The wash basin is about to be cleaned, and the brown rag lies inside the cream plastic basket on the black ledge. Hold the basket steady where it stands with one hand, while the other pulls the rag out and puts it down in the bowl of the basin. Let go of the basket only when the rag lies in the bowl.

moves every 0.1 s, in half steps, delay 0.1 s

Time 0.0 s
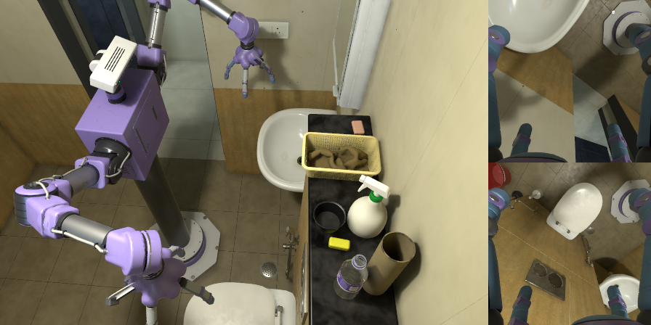C554 R436745324500600500519500598195t500390679i609500679m500609679r391500679 L489796586500600500481500402195t500610679i610500679m500390679r390500679

hold
Li503500499r497500499
Li513500495r487500495
Li523500489r477500489
Li529500483r471500483
Li523500484r477500484
Li514500489r486500489
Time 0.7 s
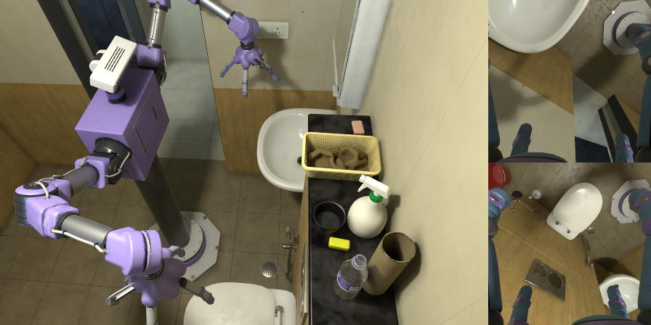C554 R436745324500600500519500598195t500390679i609500679m500609679r391500679 L489796586500600500481500402195t500610679i639500664m500390679r361500664

Li507500494r493500494
Li504500497r496500497
Rt500501500i499500500m500499500r501500500 Lt500499500m500501500
R505502507504500495500t500512500i488500500m500488500r512500500 L499496494500504497500t500488500m500512500
R513506516506498489500 L498490486501508493500m500512500
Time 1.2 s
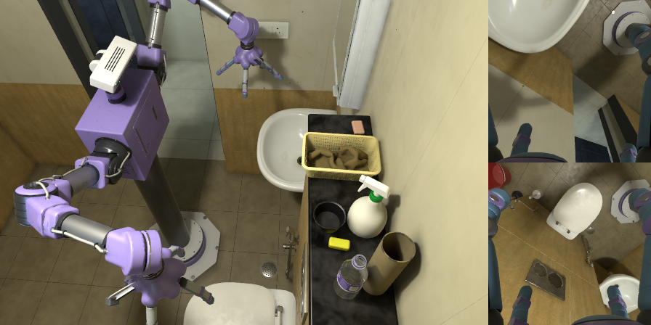C554 R437745324501600501519499598193t500393679i606500679m500606679r394500679 L489796585501600500480500402194t500607679i647500657m500393679r353500657

R526512526512496482500t500510500i489500500m500489500r511500500 L497482475500516487500t500489500m500511500
R541520535518496474500t500506499i490500499m500490499r510500499 L497476465499522482500t500494500m500511500
R550524543523494467500t500505500i489500500m500489500r511500500 L497474459497526478500t500495500m500511500
R555524544526494467500t500505500i489500500m500489500r511500500 L497474459497526478500t500495500m500511500
R558524543526494467500t500507500i488500500m500488500r512500500 L495474461497526478500t500494500m500511500
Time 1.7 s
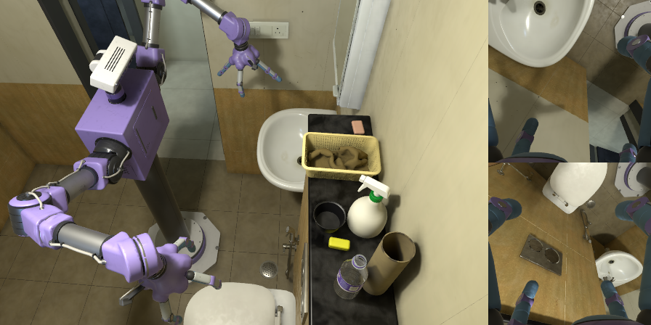C554 R448749334523596518512479597161t500407679i588500679m500588679r412500679 L489790576517599498462505408161t500592679i646500657m500412679r354500657

R562526541526494467500t500508500i489500500m500489500r511500500 L495478461497526478500t500493500m500511500
R561528538528494468500t500509500i489500500m500489500r511500500 L494480462497528478500t500492500m500511500
R563530537528496468500t500509500i488500500m500488500r512500500 L494482462496528479500t500492500m500511500
R564532535529496470500t500509500i488500500m500488500r512500500 L497482462496526479500t500492500m500512500
R561532533529496470500t500509500i488500500m500488500r512500500 L495482461495526478500t500492500m500512500
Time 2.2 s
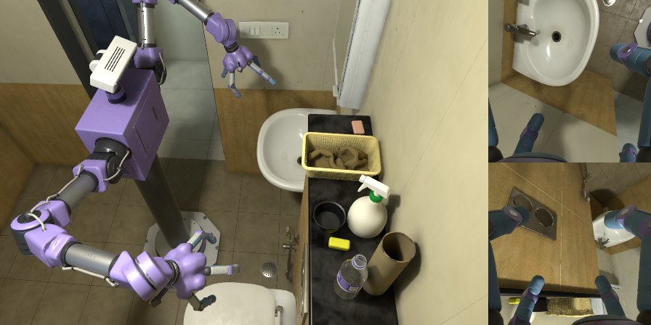C554 R465756346546579541498455589130t500420679i570500679m500570679r430500679 L488784566535593490442513420133t500581679i646500657m500428679r354500657

R559534526529496470500t500509500i488500500m500488500r512500500 L497478462495526478500t500492500m500512500
R557534522529498470500t500509500i488500500m500488500r512500500 L499476463495526478500t500492500m500512500
R554536522528498471500t500511500i488500500m500488500r512500500 L501472460495526478500t500492500m500512500
R553536529528498471500t500512500i488500500m500487500r512500500 L504468460493526477500t500489500m500512500
R555536541529500470500t500512500i487500500m500487500r513500500 L510470465493526477500t500488500m500513500
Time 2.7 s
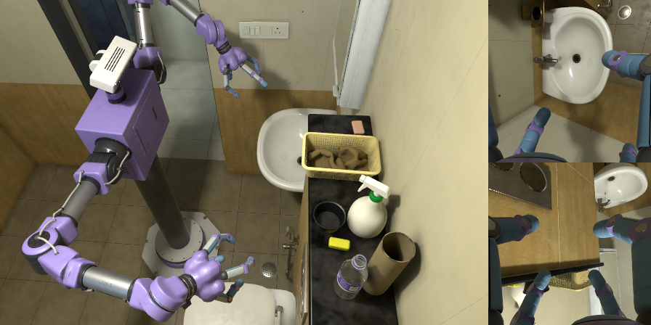C554 R480764353561552560481436575097t500436679i553500679m500553679r447500679 L489777555550584477428524435102t500568679i646500657m500446679r354500657

R554536545529502470500t500512500i487500500m500487500r513500500 L513480464492528481500t500488500m500513500
R551534545529502470500t500512500i487500500m500487500r513500500 L517494462491530483500t500487500m500513500
R549532544528504471500t500512500i487500500m500487500r513500500 L519508464490530484500t500487500m500506500
R546530544528506471500t500512500i494500500m500494500r506500500 L520522465490530487500t500487500m500506500
R541528538528508471500t500512500i495500500m500495500r505500500 L519534464490530487500t500487500
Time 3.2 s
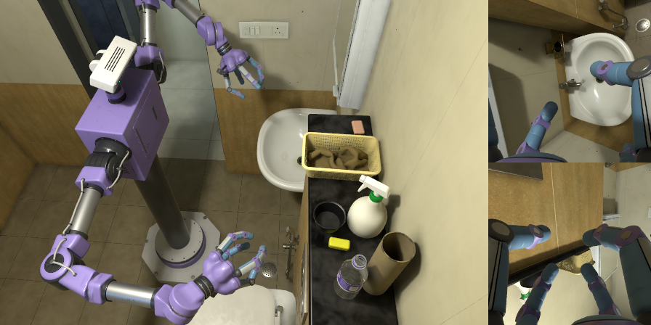C554 R493771366572518567464426557061t500455679i535500679m500535679r465500679 L493776545553573456417532454068t500548679i646500657m500460679r354500657

R536526531525510471500t500513500 L517540465489526488500t500496499i499500500m500508498r501500500
R530520529521510476500t500504498i491500497m500491497r509500497 L514542473489522488500t500487494i496500503m500520491r504500503
R526516526519510479500t500503500i499500500m500499500r501500500 L513540474489520488500t500496500i500500499m500499500r500500499
R524512531518510481500t500502500 L511540473489516488500t500497501i502500499r498500499
R522508540517512485500i503500501m500503501r497500501 L510540475490514490500
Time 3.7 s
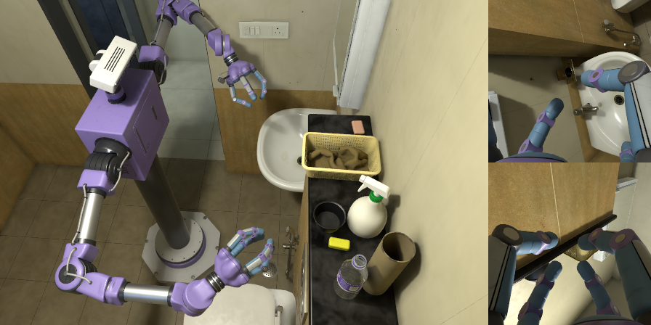C554 R501775374578489562453425546047t500465679i531500679m500531679r469500679 L497787536549562438413538468049t500536678i645500658m500468677r355500658

R519506541516512487500 L507538472490512490500
R518502542514512486500 L508540473489510488500
R518496545515514484500 L510542475487510487500
R515494548516516487500 L507542475487510487500
R514490547514516488500 L505540481487506487500
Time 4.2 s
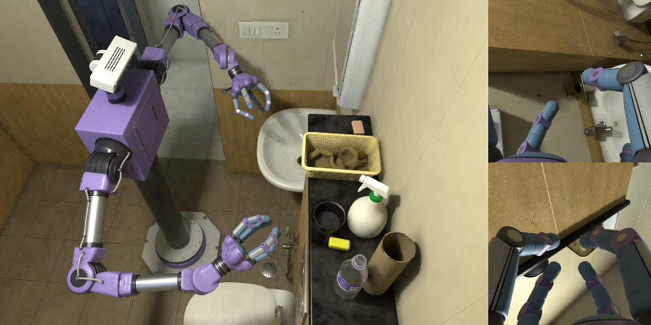C554 R506774385582470549448425541046t500467679i533500679m500532679r467500679 L499797529548549427414544473055t500537679i646500657m500463679r354500657

R510486539512514492500 L504532482489504488500
R508484532511512496500 L502524481492502491500
R506484531510512497500 L502522484495500491500
R506482531508512496500 L504524482493500489500
R506476531508514496500 L502526478492500488500
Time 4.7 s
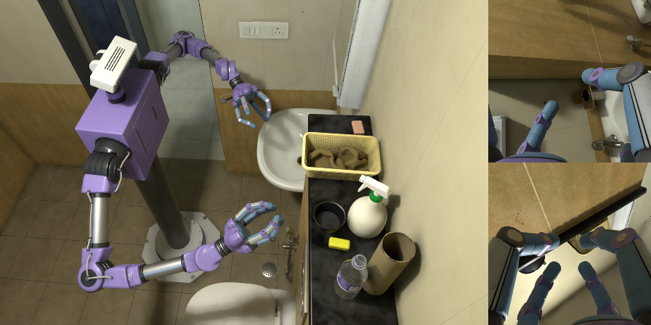C554 R508770394585462536449424540046t500467679i533500679m500533679r467500679 L500804524551538423419550471055t500537679i646500658m500463679r354500657

R507464533510518500500 L500520477492502484500
R507456536510520503500 L500518474494502482500
R507452536509518505500 L501512473496502479500
R508446532509516507500 L503498467496504476500
R508440529508516509500 L503486464499508476500
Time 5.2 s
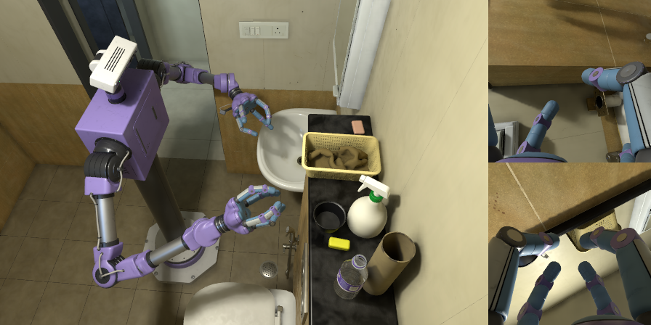C554 R511758402591462518458419541046t500467679i533500679m500533679r467500679 L501807517555523420429563470055t500537679i646500658m500463679r354500657

R507432526507516513500 L507466459501512473500
R507424523506514515500 L512448456505514471500
R505420519504510518500 L517432452507516472500
R504420518502508520500 L524422453510516475500
R502420517501508521500 L529416454510516477500
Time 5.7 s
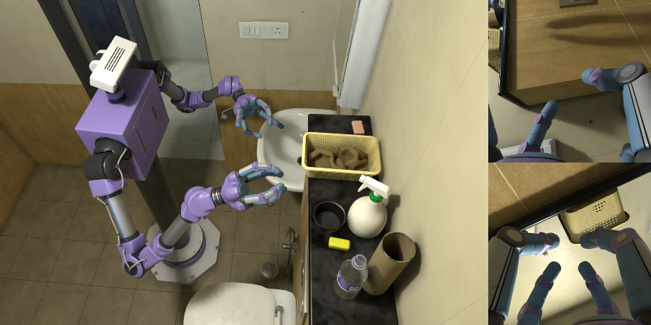C554 R512739408596474506474413541046t500467679i533500679m500533679r467500679 L505792505549514414444581481055t500537679i646500658m500463679r354500657

R503418515501506521500 L530414455512516482500
R503418512498502522500 L530412460514516483500
R504420511497502523500 L528412461515514481500
R510422510496500528500 L527416463514514483500
R515424510496500528500 L529418464514512486500
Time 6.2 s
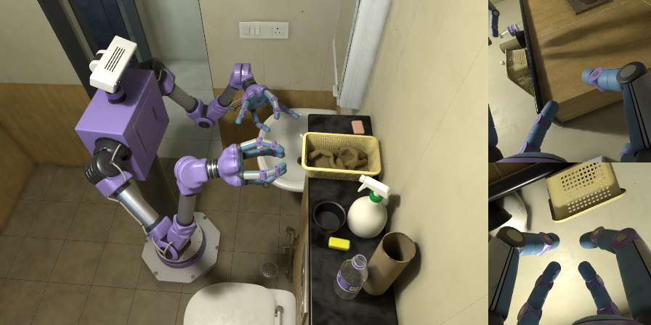C554 R514718412600495504493410543046t500467679i533500679m500533679r467500679 L512769494539517410458591499055t500537679i646500658m500463679r354500657

R527432508496498530500 L527420463514512486500
R537440509497496533500 L524420463515512484500
R551448510499494537500 L525420461515512484500
R561460513500494538500 L528416458515512484500
R572474516502494540500 L530414452516514482500
